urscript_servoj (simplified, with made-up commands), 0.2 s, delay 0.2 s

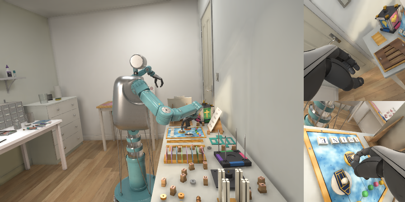R joints 32 55 -32 101 -87 83 105, 395 -277 37, 1 -2 -100, -18 98 -2, 0, tips 33 78 95, 29 110 121, 5 40 64. L joints 96 102 -57 129 98 -79 20, 360 400 334, 0 0 -100, -99 17 0, 20, tips 15 -29 124, 21 -64 125, 4 -64 125. Torso joints 295. Base. Camera -99 -1496 507, 19 97 -17, 98 -20 -8
right: servoj([0.5574, 0.9562, -0.5532, 1.7598, -1.5215, 1.4450, 1.8361])
right: rq_move(255)
right: set_thumb([0.033, 0.078, 0.095])
right: set_index([0.029, 0.110, 0.121])
right: set_middle([0.005, 0.040, 0.064])
left: servoj([1.6737, 1.7764, -1.0017, 2.2505, 1.7032, -1.3718, 0.3525])
left: rq_move(202)
left: set_thumb([0.015, -0.029, 0.124])
left: set_index([0.021, -0.064, 0.125])
left: set_middle([0.004, -0.064, 0.125])
set_torso([0.295])
set_base([0.000, 0.000, 0.0000])

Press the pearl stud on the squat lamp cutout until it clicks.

right: servoj([0.5358, 0.9402, -0.5687, 1.7006, -1.5393, 1.4200, 1.7737])
right: set_index([0.028, 0.110, 0.122])
right: set_middle([0.005, 0.041, 0.064])
left: servoj([1.6722, 1.7725, -1.0021, 2.2481, 1.7007, -1.3724, 0.3534])
left: set_index([0.022, -0.064, 0.125])
left: set_middle([0.004, -0.065, 0.125])
set_base([0.000, 0.000, -0.0001])
